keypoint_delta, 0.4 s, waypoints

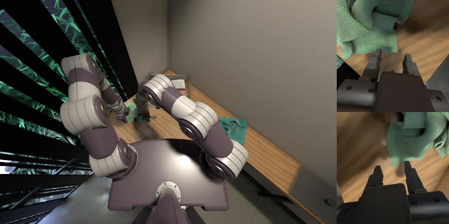R -148 792 363, 0 100 0, -31 0 95, 46. L -293 789 355, 0 100 0, 10 0 -99, 46. Base. Head 0 63. Camera 1657, 0 89 45, 100 0 0

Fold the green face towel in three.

R501544498500501501496501499 L505550495516500505487500499 B500500500
